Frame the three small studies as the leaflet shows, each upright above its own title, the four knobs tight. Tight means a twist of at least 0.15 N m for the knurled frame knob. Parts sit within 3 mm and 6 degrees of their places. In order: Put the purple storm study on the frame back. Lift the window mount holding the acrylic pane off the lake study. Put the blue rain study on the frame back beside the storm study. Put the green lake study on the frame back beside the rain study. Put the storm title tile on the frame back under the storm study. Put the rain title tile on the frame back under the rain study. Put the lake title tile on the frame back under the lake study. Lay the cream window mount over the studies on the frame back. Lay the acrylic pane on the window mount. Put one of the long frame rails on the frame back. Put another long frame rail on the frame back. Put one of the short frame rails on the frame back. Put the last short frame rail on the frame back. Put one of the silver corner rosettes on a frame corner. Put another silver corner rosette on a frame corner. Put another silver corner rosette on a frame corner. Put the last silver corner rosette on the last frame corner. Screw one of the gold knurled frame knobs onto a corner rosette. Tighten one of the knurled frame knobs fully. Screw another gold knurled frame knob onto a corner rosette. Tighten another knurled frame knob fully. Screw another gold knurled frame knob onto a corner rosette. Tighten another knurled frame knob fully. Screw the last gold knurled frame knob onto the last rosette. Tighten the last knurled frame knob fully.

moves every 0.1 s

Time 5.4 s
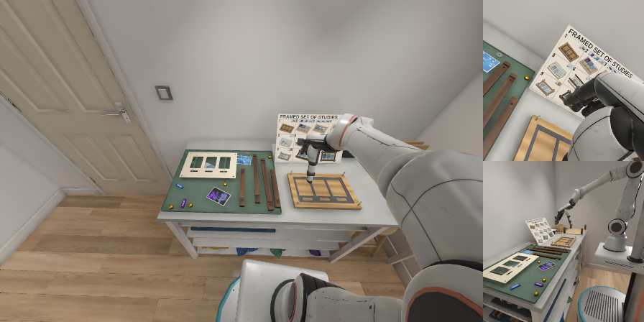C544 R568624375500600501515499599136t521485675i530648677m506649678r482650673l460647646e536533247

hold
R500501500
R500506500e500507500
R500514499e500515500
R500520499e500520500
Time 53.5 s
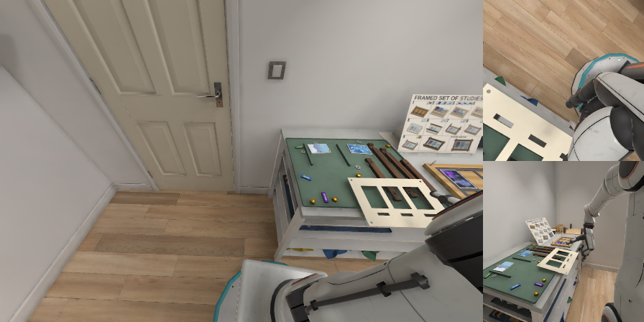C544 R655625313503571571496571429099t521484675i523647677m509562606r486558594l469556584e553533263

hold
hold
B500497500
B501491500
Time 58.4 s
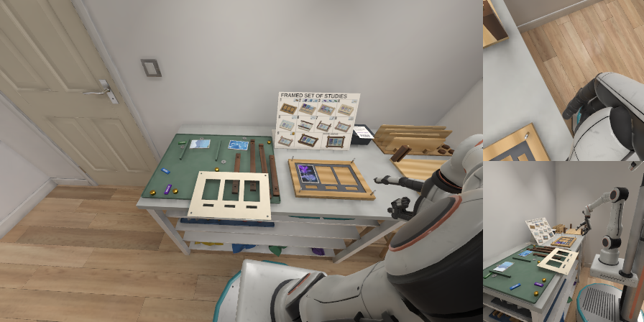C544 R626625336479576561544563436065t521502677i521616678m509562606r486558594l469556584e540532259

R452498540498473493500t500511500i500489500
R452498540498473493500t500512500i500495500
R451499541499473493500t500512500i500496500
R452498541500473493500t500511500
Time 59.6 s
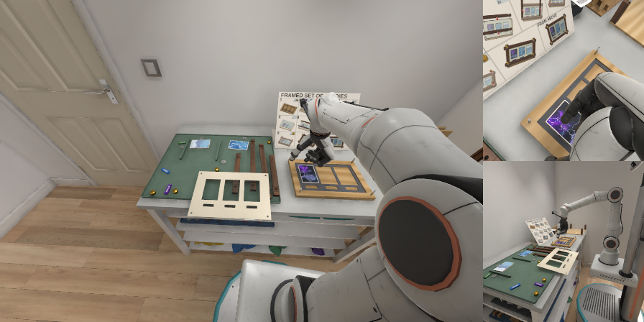C544 R561625386464592513591532526038t522525677i522607678m509562606r486557594l470556584e541532264

R449499542502474493500
R449499541502474493500
R449499540503474493500
R449499540503474493500
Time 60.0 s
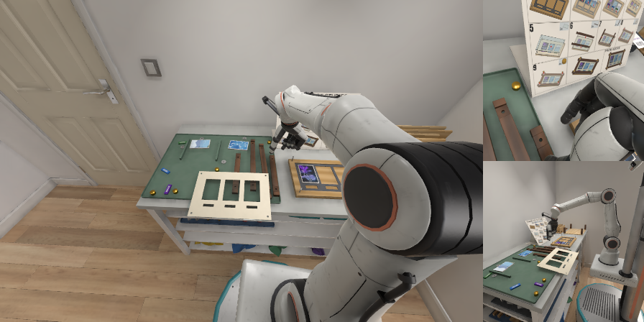C544 R540625403473596501577521560037t522526677i522607678m509562606r486557594l470556584e540534277

R449499539503474493500
R449499539504474492500
R448499539504474492500
R448499539504474493500
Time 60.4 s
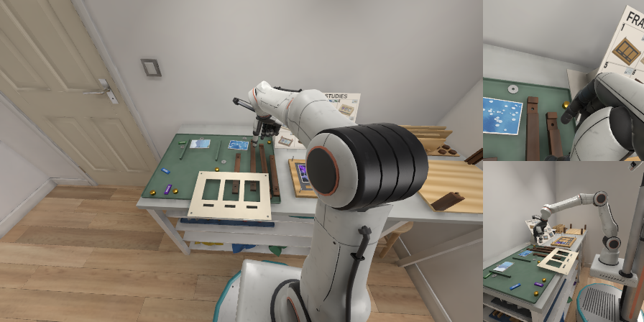C544 R518625420487599496549510586037t522526677i522607678m509562606r486557594l470556584e534538290

R450501538505475493500
R454502535505477493500
R462505529504481495500
R473509521504486497500
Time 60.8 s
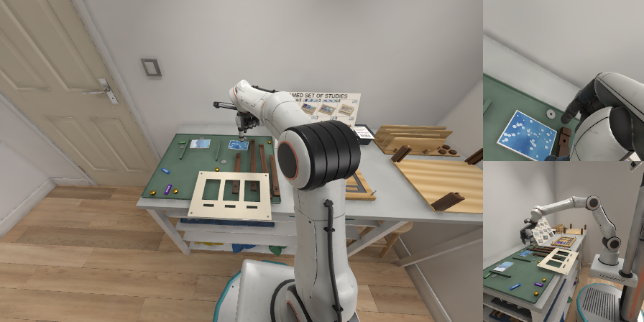C544 R500627434500600497520503598037t522526677i522607678m509562606r486557594l470556584e528545303

R487510511503492499500
R495507505
R501503502
hold
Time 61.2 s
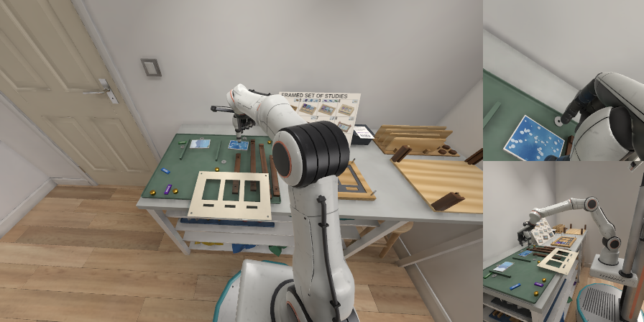C544 R497630436500600499515501599037t522526677i522607678m509562606r486557594l470556584e526547306

R502500499501500501500
hold
hold
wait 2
R502498499
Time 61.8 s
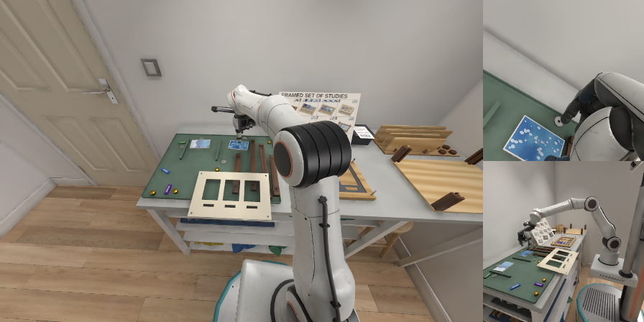C544 R497630436500600500515500599037t522526677i522607678m509562606r486557594l470556584e526547306

R503498498
hold
hold
hold
R499504500
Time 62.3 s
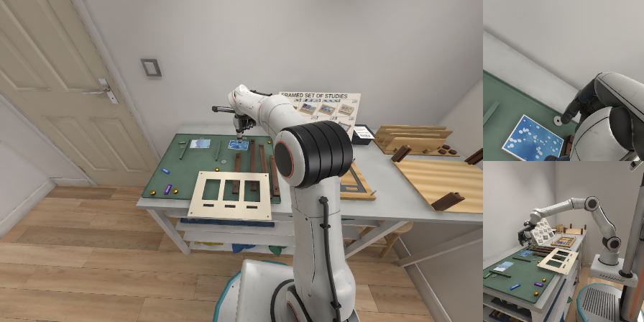C544 R498630436500600500515500599037t522526677i522607678m509562605r486557594l470556584e526547305

R497510500
R494519500
R493524501
R495523501
